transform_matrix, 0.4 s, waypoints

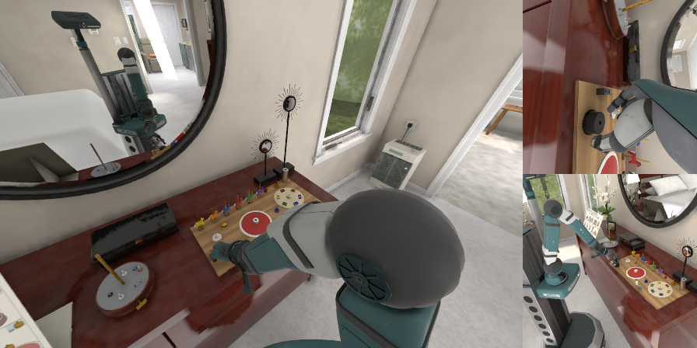R 401 284 44, 53 -12 -84, 22 98 0, 32, tips 15 14 125, 15 79 125, 6 44 74. Base. Camera 27 173 675, 80 0 -60, 0 -100 0
matrix: -0.819 0.218 0.532 0.401 0.183 0.976 -0.118 0.284 -0.545 0.000 -0.839 0.044; gripper: 0.032; thumb: 0.015 0.014 0.125; index: 0.015 0.079 0.125; middle: 0.006 0.044 0.074
base: 0.000 0.000 0.000

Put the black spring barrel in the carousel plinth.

matrix: -0.817 0.220 0.533 0.400 0.184 0.976 -0.120 0.284 -0.546 0.000 -0.838 0.031; gripper: 0.033; index: 0.015 0.080 0.126
